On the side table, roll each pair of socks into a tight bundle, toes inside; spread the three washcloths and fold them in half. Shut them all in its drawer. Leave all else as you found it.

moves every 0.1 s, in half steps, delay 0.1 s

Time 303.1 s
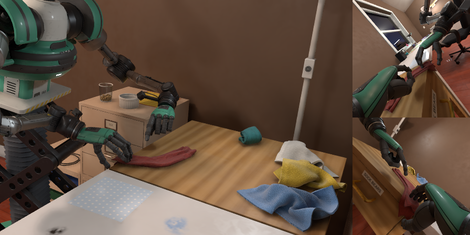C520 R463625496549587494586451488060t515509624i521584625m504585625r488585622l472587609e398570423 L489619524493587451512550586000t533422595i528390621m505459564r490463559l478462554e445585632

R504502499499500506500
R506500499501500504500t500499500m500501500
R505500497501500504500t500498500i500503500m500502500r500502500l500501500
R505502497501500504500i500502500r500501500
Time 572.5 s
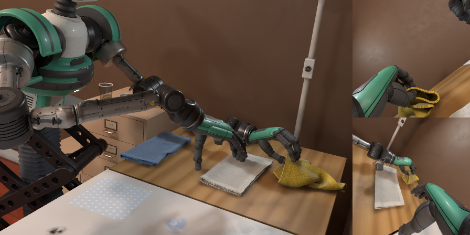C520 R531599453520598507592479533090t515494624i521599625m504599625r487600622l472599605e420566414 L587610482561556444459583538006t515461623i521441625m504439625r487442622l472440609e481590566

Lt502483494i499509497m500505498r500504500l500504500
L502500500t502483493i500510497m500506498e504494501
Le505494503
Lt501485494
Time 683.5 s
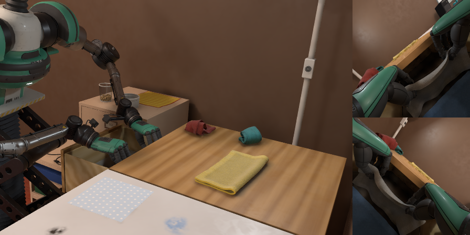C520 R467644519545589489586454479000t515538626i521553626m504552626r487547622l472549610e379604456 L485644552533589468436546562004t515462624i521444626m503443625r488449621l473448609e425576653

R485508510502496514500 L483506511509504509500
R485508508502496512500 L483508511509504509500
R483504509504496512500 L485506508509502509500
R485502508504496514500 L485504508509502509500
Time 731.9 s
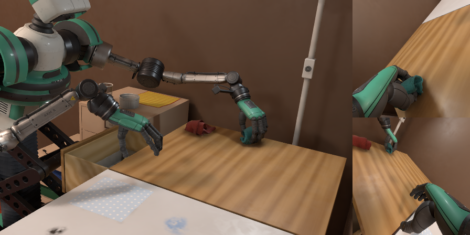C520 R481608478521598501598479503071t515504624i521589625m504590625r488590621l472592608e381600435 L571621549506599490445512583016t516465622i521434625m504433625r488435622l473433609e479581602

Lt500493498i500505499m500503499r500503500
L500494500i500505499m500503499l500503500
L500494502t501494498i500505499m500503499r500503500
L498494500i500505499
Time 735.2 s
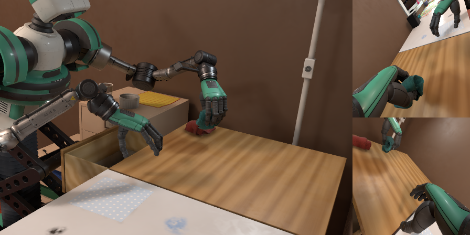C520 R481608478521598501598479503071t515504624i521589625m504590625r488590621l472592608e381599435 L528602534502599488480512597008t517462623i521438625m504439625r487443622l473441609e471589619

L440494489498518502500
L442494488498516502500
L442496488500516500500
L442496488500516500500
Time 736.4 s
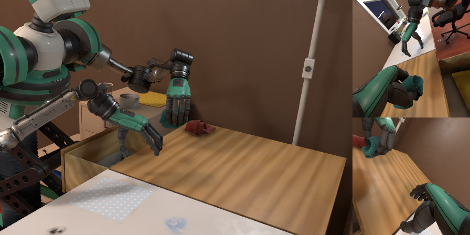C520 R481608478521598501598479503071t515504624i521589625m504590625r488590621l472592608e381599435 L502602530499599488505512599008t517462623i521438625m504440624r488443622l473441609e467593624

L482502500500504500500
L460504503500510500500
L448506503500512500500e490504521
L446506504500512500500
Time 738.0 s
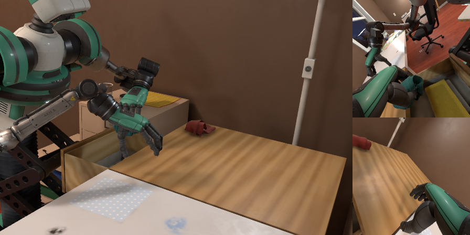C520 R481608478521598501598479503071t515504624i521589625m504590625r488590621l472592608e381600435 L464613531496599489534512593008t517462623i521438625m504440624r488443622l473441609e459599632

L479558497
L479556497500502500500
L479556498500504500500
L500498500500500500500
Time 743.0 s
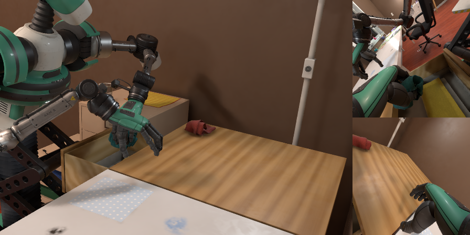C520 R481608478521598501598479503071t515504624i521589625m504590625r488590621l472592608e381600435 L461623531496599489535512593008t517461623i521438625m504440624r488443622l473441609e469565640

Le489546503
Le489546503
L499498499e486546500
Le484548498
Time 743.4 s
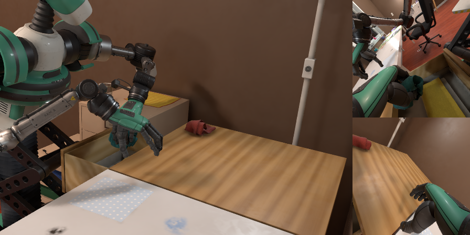C520 R481608478521598501598479503071t515504624i521589625m504590625r488590621l472592608e381600435 L461623531496599489535512593008t517461623i521438625m504440624r488443622l473441609e466575641

Le483548497
L500498500e483552494
Le482552493
Le479552490
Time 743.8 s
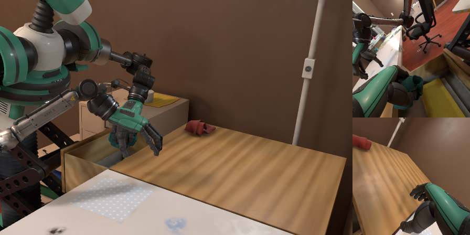C520 R481608478521598501598479503071t515504624i521589625m504590625r488590621l472592608e381600435 L461623531496599489535512593008t517461623i521438625m504440624r488443622l473441609e462586640

L499498499e476554487
L499500499500500500500e480542488
L500500500e489522494
hold
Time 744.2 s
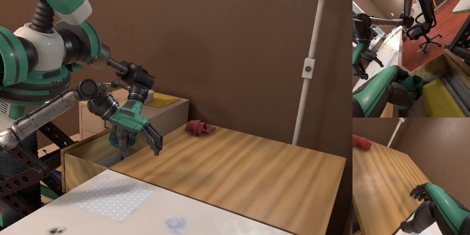C520 R481608478521598501598479503071t515504624i521589625m504590625r488590621l472592608e381600435 L461623531496599489535512593008t517461623i521438625m504440624r488443622l473441609e459594638

hold
hold
hold
Le508484506
Le520462512
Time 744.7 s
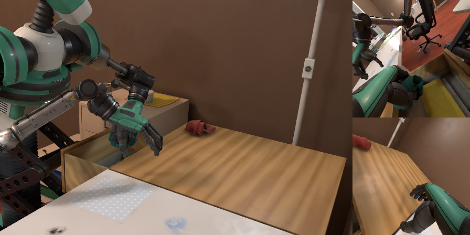C520 R481608478521598501598479503071t515504624i521589625m504590625r488590621l472592608e381600435 L461623531496599489535512593008t517461623i521438625m504440624r488443622l473441609e459593638

Le524448513
Le522444512
Le520446509
Le518448507
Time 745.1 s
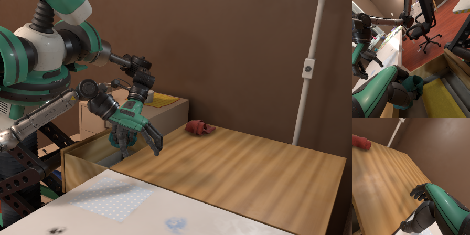C520 R481608478521598501598479503071t515504624i521589625m504590625r488590621l472592608e381600435 L461622531496599489535512593008t517461623i521438625m504440624r488443622l473441609e464582640

Le517450503
L500500500e516452502
L500500503e514452500
Le513452499
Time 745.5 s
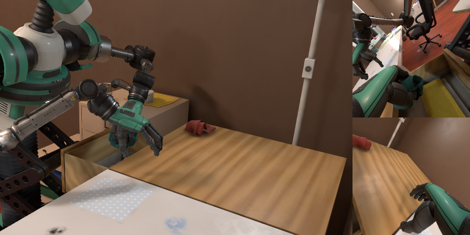C520 R481608478521598501598479503071t515504624i521589625m504590625r488590621l472592608e381600435 L461623531496599489535512593008t517461623i521438625m504440624r488443622l473441609e467571640

Le511454497
Le510454496
L500500500e511452492
Le510450490
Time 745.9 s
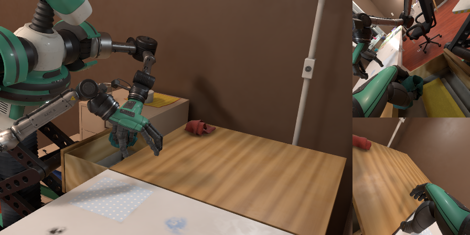C520 R481608478521598501598479503071t515504624i521589625m504590625r488590621l472592608e381600435 L461622531496599489535512593008t517461623i521438625m504440624r488443622l473441609e469564640

Le509452489
Le506464492
hold
hold
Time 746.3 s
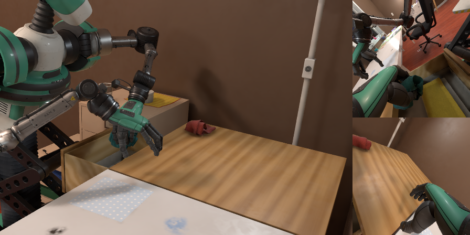C520 R481608478521598501598479503071t515504624i521589625m504590625r488590621l472592608e382600434 L461623531496599489535512593008t517461623i521438625m504440624r488443622l473441609e471554638

hold
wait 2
E499500
E486500
E459501
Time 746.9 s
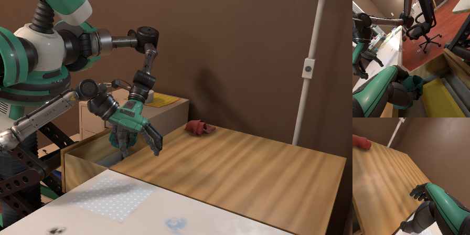C520 R481608478521598501598479503071t515504624i521589625m504590625r488590621l472592608e382600434 L461623531495599489535512593008t517461623i521438625m504440624r488443622l473441609e471554638

E425501
E393502
E371503
E362503
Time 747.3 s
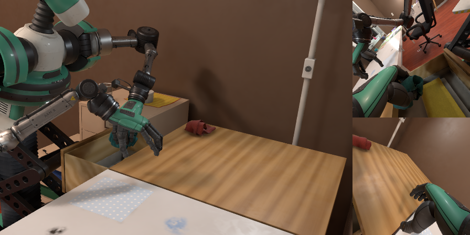C520 R481608478521598501598479503071t515504624i521589625m504590625r488590621l472592608e382600434 L461623531495599489535512593008t517461623i521438625m504440624r488443622l473441609e471554638

E366503
E385502
E415502
hold
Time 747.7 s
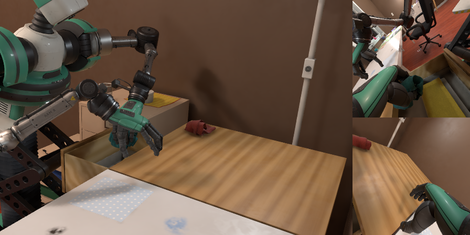C520 R481608478521598501598479503071t515504624i521589625m504590625r488590621l472592608e382600434 L461623531495599489535512593008t517461623i521438625m504440624r488443622l473441609e471554638

hold
hold
hold
hold
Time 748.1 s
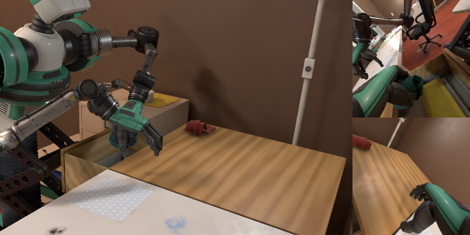C520 R481608478521598501598479503071t515504624i521589625m504590625r488590621l472592608e382600434 L461623531495599489535512593008t517461623i521438625m504440624r488443622l473441609e471554638

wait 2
L496514501
L492530500500502500500
L492536500
L492536500500502500500
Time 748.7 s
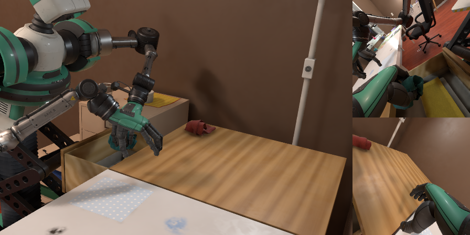C520 R481608478521598501598479503071t515504624i521589625m504590625r488590621l472592608e382600434 L460627531495599489536512592008t517461623i521438625m504440624r488443622l473441609e472556637

L490536500
L490536500500502500500e508506486
L494536499500502498500e507506484
L496540499
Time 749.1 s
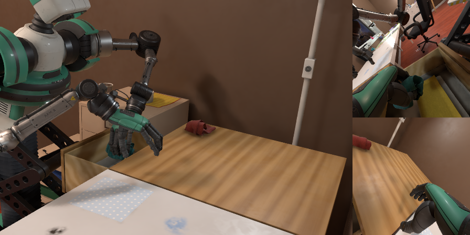C520 R481608478521598501598479503071t515504624i521589625m504590625r488590621l472592608e381600435 L458635530495599489537512592008t517461623i521438625m504440624r488443622l473441609e473558634

L494542499
L494542499
L496540499
L495538497
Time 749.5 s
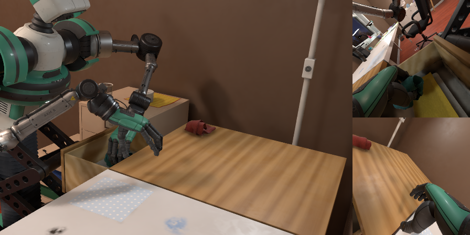C520 R481608478521598501598479503071t515504624i521589625m504590625r488590621l472592608e381600435 L457643530496599489537512592008t517461623i521438625m504440624r488443622l473441609e474561632

L495530497
L497520494
L497516494
L497516494e507502484
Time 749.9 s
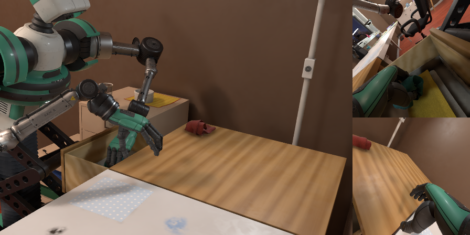C520 R481608478521598501598479503071t515504624i521589625m504590625r488590621l472592608e381600435 L457649529496599489537512592008t517461623i521438625m504440624r488443622l473441609e475565629

L495516493
L497514493
L495514495
L495514495
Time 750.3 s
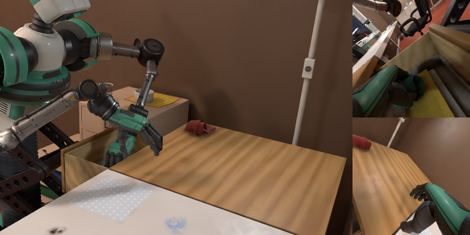C520 R481608478521598501598479503071t515504624i521589625m504590625r488590621l472592608e382600435 L456653528496599489537512592008t517461623i521438625m504440624r488443622l473441609e476566626

hold
hold
hold
hold
L500500502502500500500
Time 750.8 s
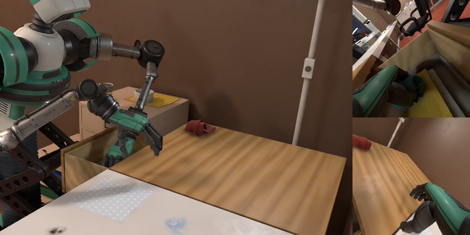C520 R481608478521598501598479503071t515504624i521589625m504590625r488590621l472592608e382600435 L455655527496599489537512592008t517461623i521438625m504440624r488443622l473441609e477567625

hold
L500500502502500500500
L501500504502500500500
L501500504t499495499i500505499m501501500r500499500l500499500
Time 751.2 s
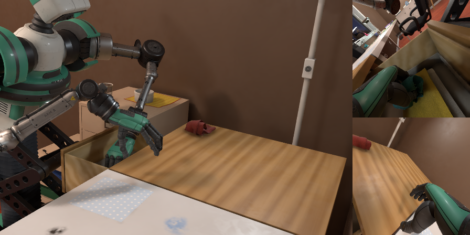C520 R481608478521598501598479503071t515504624i521589625m504590625r488590621l472592608e381600434 L455655528496599490537511592008t517461623i521438625m504440624r488443622l473441609e477567625

L503500504502500500500t498503501i500501500m500498501r500495500l499495500
Lt498510502i500496501m500495501r500491500l500492500
L500500502502500498500t498508501i500498500m500497500r500494500l500494500
L501500504504502497500t499511500i500493500m500494500r500493500l500492500
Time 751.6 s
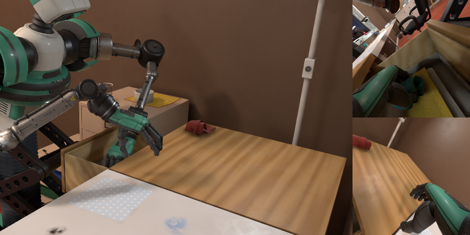C520 R481608478521598501598479503071t515504624i521589625m504590625r488590621l472592608e381600435 L456655528496600491537509592017t516468624i521436626m504436625r487436622l473435609e477566625

Lt500503500i500499500m500499500r500499500l500498500
L503500504502500500500t500506500i500494500m500494500r500494500l500494500
Lt500501500i500498500m500498500r500498500l500498500
L501500504502500500500t500507500i500493500m500493500r500493500l500493500
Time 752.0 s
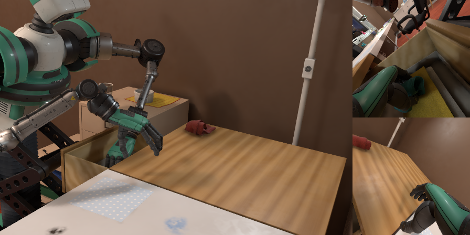C520 R481608478521598501598479503071t515504624i521589625m504590625r488590621l472592608e381600434 L456655529497600493538507592029t515475624i521431625m504432625r487431622l473429609e477566625

Lt500502500i500498500m500498500r500498500l500498500
L500498502502500500500t500507500i500494500m500493500r500493500l500494500
L500498502t500502500i500499500m500498500r500498500l500498500
Lt500507500i500494500m500493500r500493500l500493500
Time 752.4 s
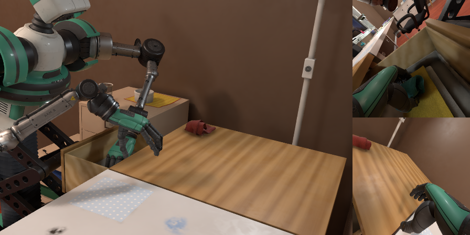C520 R481608478521598501598479503071t515504624i521589625m504590625r488590621l472592608e382600435 L456655530497600495538506592041t515481624i521425625m504425625r487424622l473423609e477565625

Lt500502500i500498500m500498500r500499500l500498500
L500498502502500500500t500507500i500493500m500494500r500494500l500494500
Lt500502500i500498500m500499500r500499500l500499500
L500498502t500506500i500494500m500494500r500493500l500494500
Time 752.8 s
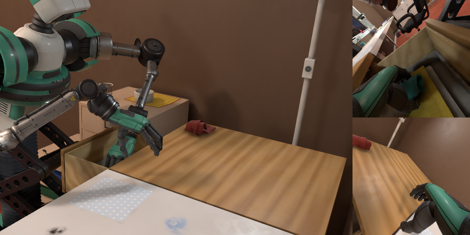C520 R481608478521598501598479503071t515504624i521589625m504590625r488590621l472592608e382600435 L456655530498600495538505592051t515486624i521421626m504421625r487420622l473418609e477565625

Lt500502500i500499500m500498500r500498500l500498500
L500498502t500507500i500493500m500493500r500493500l500494500
L500498502t500502500i500498500m500498500r500499500l500499500
L500498502t500506500i500493500m500494500r500494500l500498500
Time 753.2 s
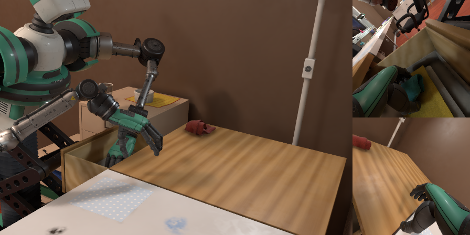C520 R481608478521598501598479503071t515504624i521589625m504590625r488590621l472592608e382600435 L457655530498600495538505592062t515492624i521415626m504415625r487414622l473411609e477565625

L500498502502500498500t500502500i500498500m500498500r500498500l500499500
L500498502t500507500i500493500m500493500r500493500l499493498
Lt500508500i500493500m500493500r500493500l500492497
Ll500493497
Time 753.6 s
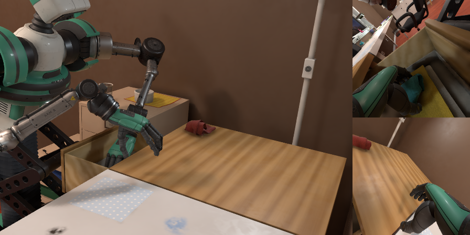C520 R481608478521598501598479503071t515504624i521589625m504590625r488590621l472592608e382600435 L457655531499600496538504592072t515496625i521409626m504410626r487409622l473409609e477564625

hold
Lr500499500l499497499
hold
hold
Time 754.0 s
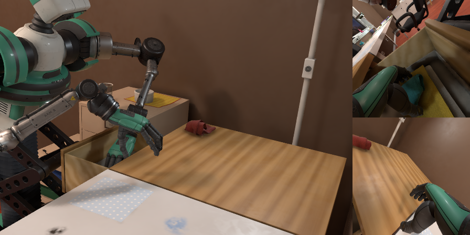C520 R481608478521598501598479503071t515504624i521589625m504590625r488590621l472592608e382600435 L457655531499600496538504592082t514502624i521405626m504406626r487405622l473406607e477564625

L500496502t501501500i500498500m500498500r500498500l500498499
L501494504t501503500i500496500m500496500r500496500l500497499
L501494504t500505500i500494500m500494500r500494500l500495498
L501494504t500503500i500498500m500497500r500497500l500497499
